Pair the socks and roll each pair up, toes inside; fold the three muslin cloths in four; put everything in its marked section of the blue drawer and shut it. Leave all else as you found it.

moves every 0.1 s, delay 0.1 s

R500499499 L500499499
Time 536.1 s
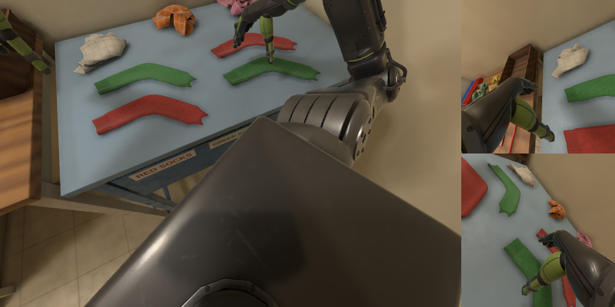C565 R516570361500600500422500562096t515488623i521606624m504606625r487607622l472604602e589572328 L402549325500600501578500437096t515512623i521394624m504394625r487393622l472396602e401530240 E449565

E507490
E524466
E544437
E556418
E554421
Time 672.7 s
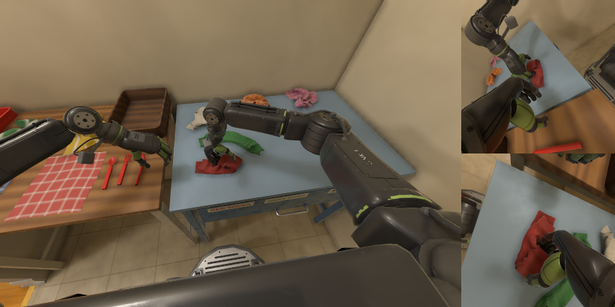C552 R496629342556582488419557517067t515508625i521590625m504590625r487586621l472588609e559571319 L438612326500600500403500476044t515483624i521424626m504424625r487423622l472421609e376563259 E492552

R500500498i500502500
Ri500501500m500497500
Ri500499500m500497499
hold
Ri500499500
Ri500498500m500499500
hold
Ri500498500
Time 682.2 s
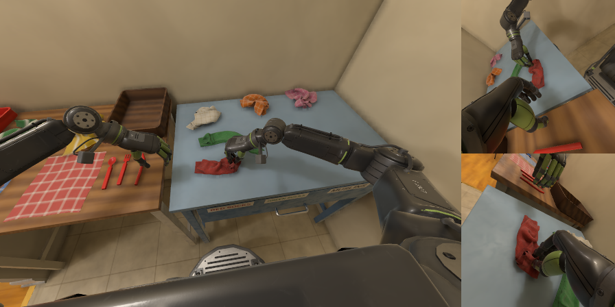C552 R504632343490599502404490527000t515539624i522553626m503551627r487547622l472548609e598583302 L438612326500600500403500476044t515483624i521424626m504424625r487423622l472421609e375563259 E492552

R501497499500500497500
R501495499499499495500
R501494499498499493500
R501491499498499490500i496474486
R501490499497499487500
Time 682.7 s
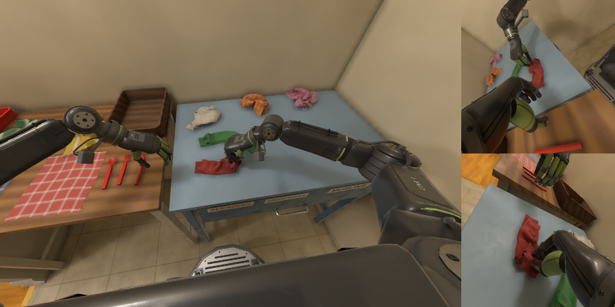C552 R505630343499600500403499526000t515539624i522553626m502551627r487547622l472548609e595580305 L438612326500600500403500476044t515483624i521424626m504424625r487423622l472421609e375563259 E492552

R501490499497498487500
R501491499497498486500
R501492499497498485500
R500493499497498485500
R500494499497498485500
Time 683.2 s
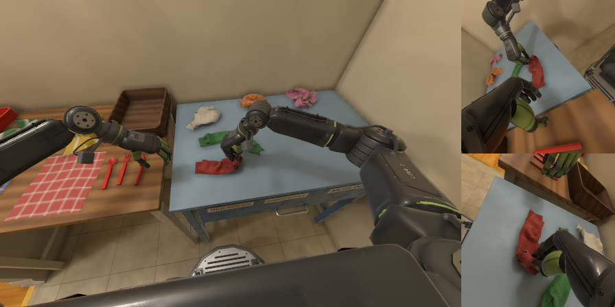C552 R506626343522597495405523523000t514539624i522553626m502551627r487547622l472548609e587574311 L438612326500600500403500476044t515483624i521424626m504424625r487423622l472421609e375563259 E492552

R500495498497498484500
R500496499497498484500
R501497499497498484500
R501497499497498484500
R500496499497498485500
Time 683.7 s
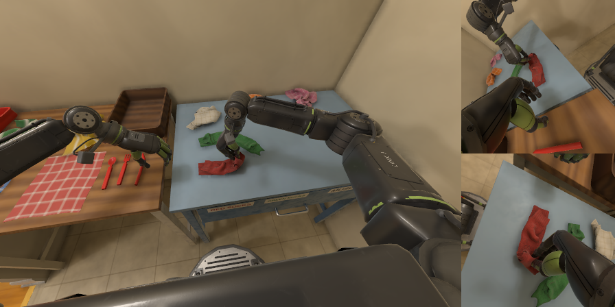C552 R507624343550586491416551517000t515539624i522553626m502550626r487547622l472548609e573569318 L438612326500600500403500476044t515483624i521424626m504424625r487423622l472421609e376563259 E492552

R500497498497498487500
R501497499498499489500
R502498499499499492500
R501498499500499495500
R501499499500500498500
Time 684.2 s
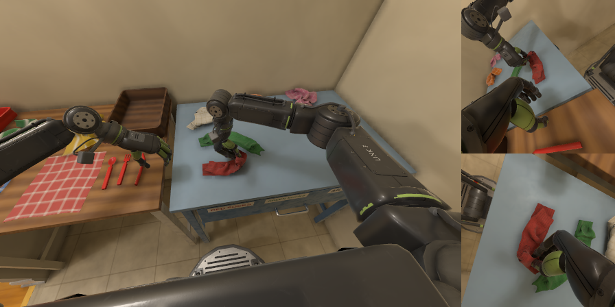C552 R508622342568572489429569512000t515539624i522552626m502550626r487547622l472548609e562566320 L438612326500600500403500476044t515483624i521424626m504424625r487423622l472421609e376563259 E492552

hold
hold
hold
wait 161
R501499499500499500500
R500500499500498500500
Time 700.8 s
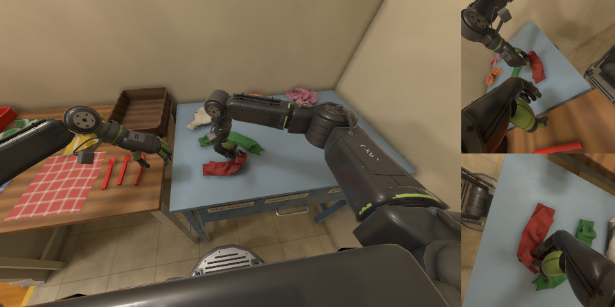C552 R508622342570571489430570512000t515539624i522553626m502550626r487547622l472548609e561566320 L438612326500600500403500476044t515483624i521424626m504424625r487423622l472421609e376563259 E492552

R498502498500496499500
R497503498499495499500
R496504498499494500500
R496504497500493500500
R496505497500494499500
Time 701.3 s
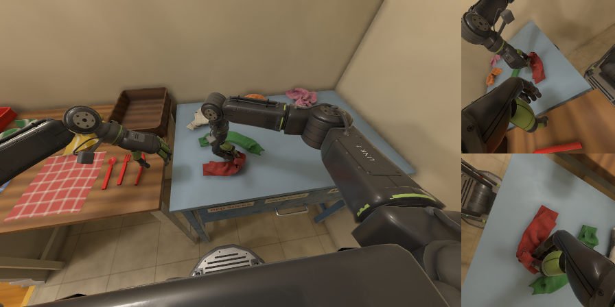C552 R506624342571570494430571505000t515539624i522553626m502550626r487547622l472548609e559566320 L438612326500600500403500476044t515483624i521424626m504424625r487423622l472421609e376563259 E492552

R495505497500494499500
R495505498500495500500
R495504498500496500500
R496504497500497500500
R496504497500497500500
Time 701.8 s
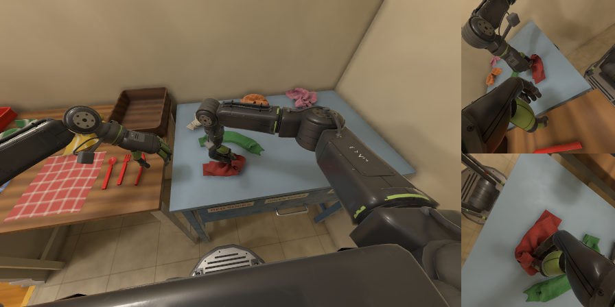C552 R503627341572569501431572498000t515539624i522553626m502550626r487547622l472548609e555568320 L438612326500600500403500476044t515483624i521424626m504424625r487423622l472421609e376563259 E492552

R496504498500497500500
R497503498500497501500
R498501498
R499500499
hold
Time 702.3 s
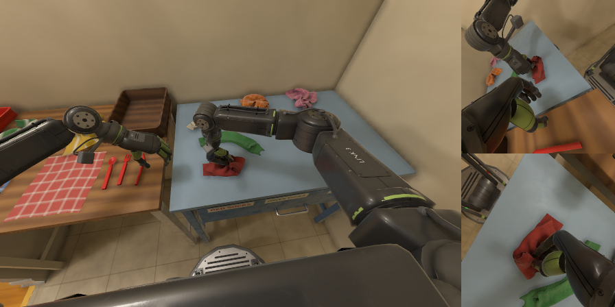C552 R501629341571570504430571496000t515539624i522553626m502550626r487547622l472548609e553569320 L438612326500600500403500476044t515483624i521424626m504424625r487423622l472421609e376563259 E492552

hold
hold
R501499499500499503500t506538479i497478489m503488493r500502500l500503500
R501500499500499506500t503517491i498495496m501502497r500508500l498512501e510499500
R501500499500500508500t501490499i499515500m502517499r500519501l500519501
R500499499500500509500t501480501i500519500m502521500r500521501l500522500
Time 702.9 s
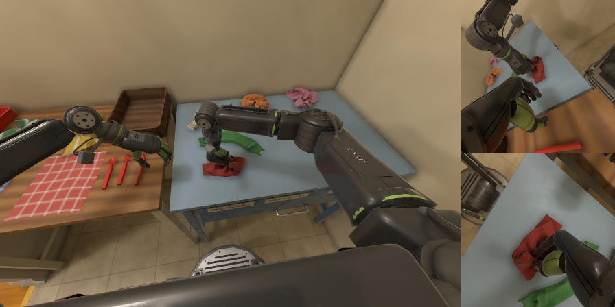C552 R500630341567574504426567495000t514541623i521556626m502553625r487552622l471556610e557569320 L438612326500600500403500476044t515483624i521424626m504424625r487423622l472421609e376563259 E492552

R499498499500500509500t501475502i500519499m502517500r500518500
R499498499500500508500t500485501i500511499m501511500l501509499
R499499498499500508500t500495500i500503500m501504500r500506499l501505499
R500499499499500509500t499501500
R499498499499500509500i500499500
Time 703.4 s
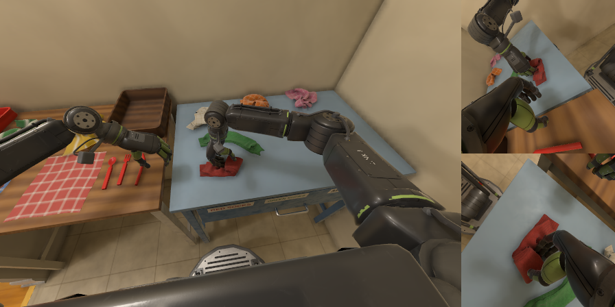C552 R499630341554584504416555494041t516518624i521575625m504574625r487574622l472576609e564571319 L438612326500600500403500476044t515483624i521424626m504424625r487423622l472421609e376563259 E492552

R500498499500500509500
R499498499500500509500
R499498499499500508500
R500497499499500508500
R502497500500500508500
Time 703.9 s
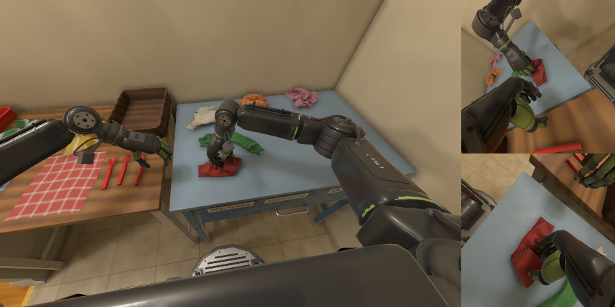C552 R497630340541591503409542494039t515520624i521574625m504574626r487575622l472577609e569573318 L438612326500600500403500476044t515483624i521424626m504424625r487423622l472421609e376563259 E492552

R502498499500500505500
hold
hold
hold
hold
hold
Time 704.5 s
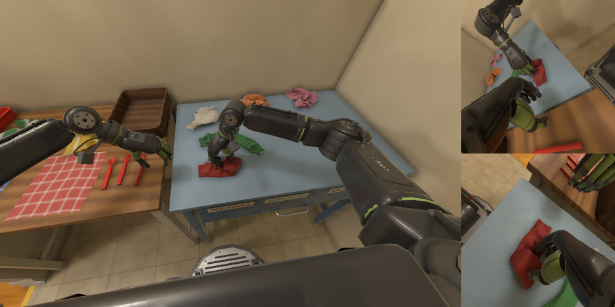C552 R497629340535594503406535494039t515520624i521574625m504574626r487575622l472577609e572575316 L438612326500600500403500476044t515483624i521424626m504424625r487423622l472421609e376563259 E492552

hold
R501497500500500501500
R502495500500501503500
R503493499500501505500
R504492499500501507500
R505491499499501509500
R507490500499502511500
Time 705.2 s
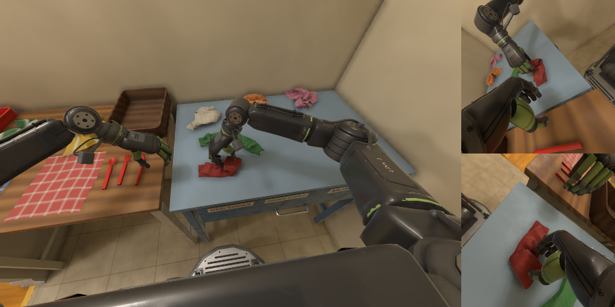C552 R497627341528596502404528495040t515520624i521574625m504574626r487575622l472577609e576575315 L438612326500600500403500476044t515483624i521424626m504424625r487423622l472421609e376563259 E492552

R509490500500503514500
R512490500500503516500
R515491500500503516500e530505484
R516493500500503516500
R517494500500503516500
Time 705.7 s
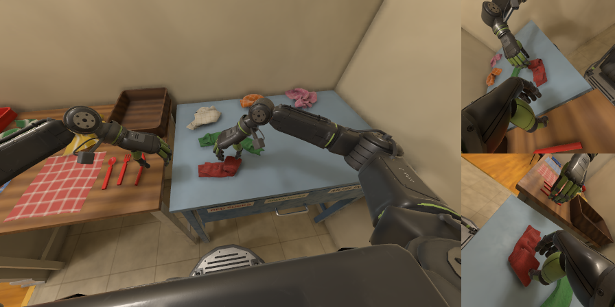C552 R501622341502600501400502499040t515520624i521574625m504574626r487575622l472577609e590578309 L438612326500600500403500476044t515483624i521424626m504424625r487423622l472421609e375563259 E492552

R517495500500503516500
R516496500500503514500
R515497500500502512500
R512497500500502510500
R509498500500502508500
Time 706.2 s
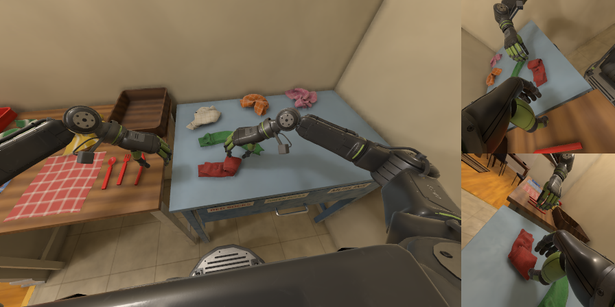C552 R509620341475597502403475504040t515520624i521574625m504574626r487575622l472577609e604582297 L438612326500600500403500476044t515483624i521424626m504424625r487423622l472421609e375563259 E492552

R506498499500501506500
R504498499500500504500
hold
hold
hold
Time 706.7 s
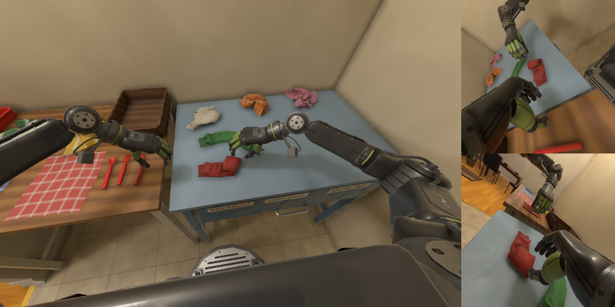C552 R511619342466594502406466506040t515520624i521574625m504574626r487575622l472577609e607584293 L438612326500600500403500476044t515483624i521424626m504424625r487423622l472421609e375563259 E492552

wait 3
R500499499
hold
hold
R499500498500501500500
R498502498500503501500
R498505497500505501500
R497507496500506501500
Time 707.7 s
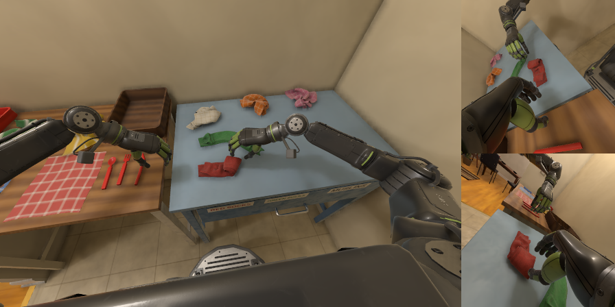C552 R511620341465594503407465509040t515520624i521574625m504574626r487575622l472577609e607584293 L438612326500600500403500476044t515483624i521424626m504424625r487423622l472421609e375563259 E492552

R496510495500508501500
R496512494500509501500
R496512495500507502500
R496510496500505502500
R497511497500504501500
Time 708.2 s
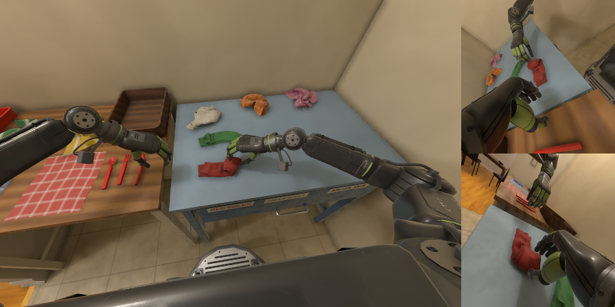C552 R508627339463593508410463522040t515520624i521574625m504574626r487575622l472577609e609587289 L438612326500600500403500476044t515483624i521424626m504424625r487423622l472421609e375563259 E492552

R498510498e499501500
R498509499
R498507500
R498506500
R499504500
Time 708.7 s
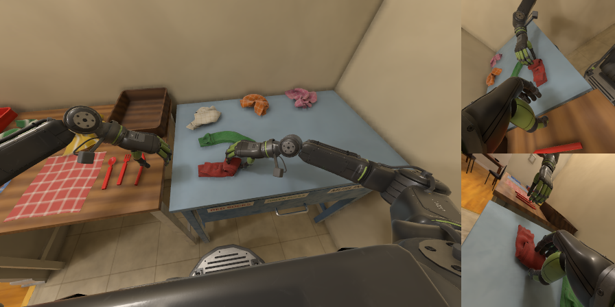C552 R507632339463593509410462523039t515520624i521574625m504574626r487575622l472577609e608588289 L438612326500600500403500476044t515483624i521424626m504424625r487423622l472421609e375563259 E492552

R499502499
R500501499
R500500499
Rt501500500
Rt501499500
hold
Rt500505500i500495500m500495500r500495500l500494500
R500500499
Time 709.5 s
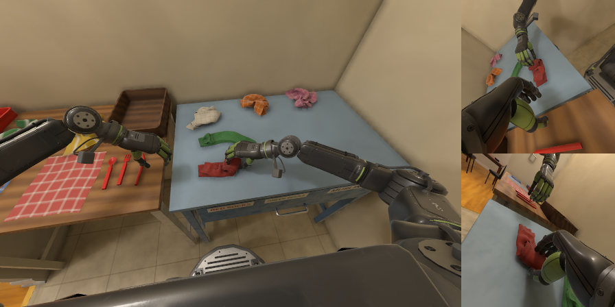C552 R507633339464593509410463523038t515521624i521573625m504573626r487574622l472576609e607589289 L438612326500600500403500476044t515483624i521424626m504424625r487423622l472421609e375563259 E492552

R499500499m500495500r500495500l500494500
Rt500504500i500495500m500494500r500495500l500495500
Rt500504500r500495500l500495500
Rt500504500i500495500m500494500r500495500l500495500
Rt500504500i500495500m500494500r500495500l500495500
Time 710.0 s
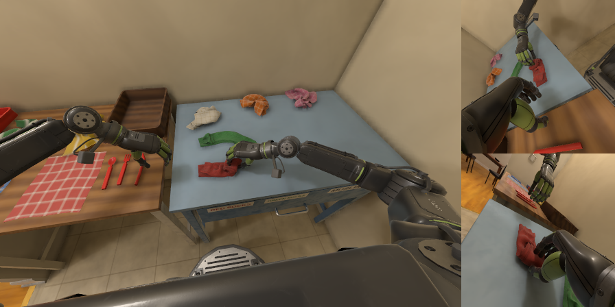C552 R506633339463593509410462523024t515527624i521566625m504566626r487566622l472567609e607589289 L438612326500600500403500476044t515483624i521424626m504424625r487423622l472421609e375563259 E492552

Rt500505500i500495500m500494500r500495500l500495500
Ri500495500m500494499r500495500l500495500
Rt500505500i500494500m500493499r500495500l500495500
Rt500505500i500494500m500494499r500495500l501495500
Rt500506500i500493500m500494500r500495500l501495500
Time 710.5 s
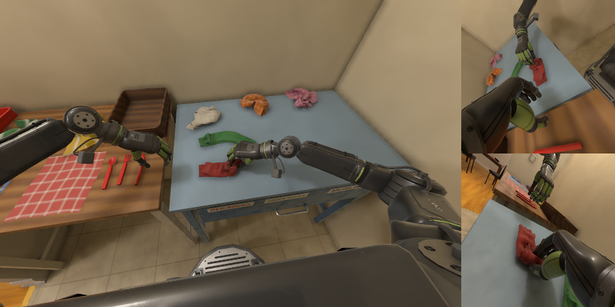C552 R506633339463593509410462523012t515532625i521560626m504558626r487558622l472559609e607589289 L438612326500600500403500476044t515483624i521424626m504424625r487423622l472421609e375563259 E492552

Rt500507499i500492499m500494499r500495500l500495500
Rt500508499i500491499m500493499r500495500l500496500
Rt500504499i500491498m500492499r500495500l500495500
Rt501514496i499491497m500495497r500494500l500495500
Rt503532487i498482492m501490494
